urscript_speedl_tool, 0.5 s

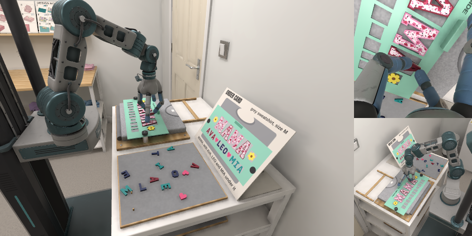R -116 402 792, 1 100 -1, 100 -1 -2, 14, tips 0 -15 158, 112 0 148, 0 17 157, -112 0 147. Base. Camera 507, 1 49 87, 100 -2 0

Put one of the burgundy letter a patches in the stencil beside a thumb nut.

speedl(in_tool([0.222, -0.181, 0.000, 0.00, 0.01, 0.14]), a=5)
rq_move(255)
set_thumb([0.000, 0.000, 0.000])
set_index([0.000, 0.000, 0.000])
set_middle([0.000, 0.000, 0.000])
set_ring([0.000, 0.000, 0.000])
set_base([0.000, 0.000, 0.000])
